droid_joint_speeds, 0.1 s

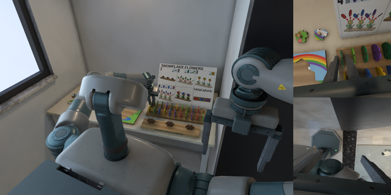R joints 6 123 58 139 -20 96 -110, 185 -277 421, 0 0 -100, 0 -100 0, 128. L joints 94 30 -111 68 -95 61 51, 829 274 45, 34 5 -94, 15 -99 0, 22. Torso joints 605. Base. Camera -216 -247 845, 74 40 -54, 44 -89 -5

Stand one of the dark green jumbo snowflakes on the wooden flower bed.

[0.00, 0.00, 0.00, 0.00, 0.00, 0.00, 0.00, 0.00, -0.01, -0.01, 0.00, -0.02, 0.00, 0.00, -0.01, 1.00, 0.000, 0.000, 0.000, 0.00]
